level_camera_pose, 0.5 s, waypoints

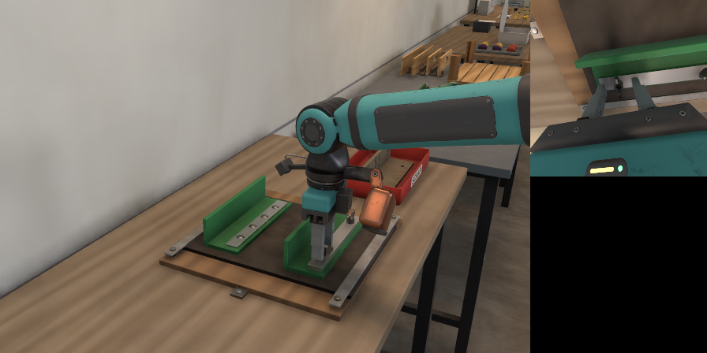R 106 501 863, 1 100 0, 38 0 92, 46. Camera 1402, 0 39 92, 100 -1 0
R527625466501600500538500592046

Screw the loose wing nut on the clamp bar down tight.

R530623457500600500523500597046
